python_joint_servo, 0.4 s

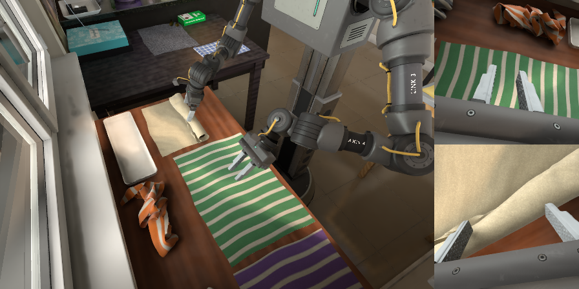R joints 10 16 -35 102 4 -93 51, 473 -211 860, 29 -18 -94, -35 -94 8, 110. L joints 23 46 -48 120 -27 -66 85, 522 260 978, 71 -4 -71, -5 -100 0, 31. Torso joints 901. Camera 783 602 1606, -32 -57 -76, -86 51 -1
right.servo_j([0.171, 0.284, -0.616, 1.782, 0.070, -1.620, 0.889])
right.gripper.move(0.110)
left.servo_j([0.401, 0.803, -0.844, 2.091, -0.463, -1.159, 1.484])
left.gripper.move(0.031)
torso.move(0.901)

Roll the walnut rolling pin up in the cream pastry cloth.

right.servo_j([0.062, 0.187, -0.399, 1.793, 0.051, -1.496, 0.754])
left.servo_j([0.403, 0.801, -0.843, 2.087, -0.467, -1.157, 1.485])
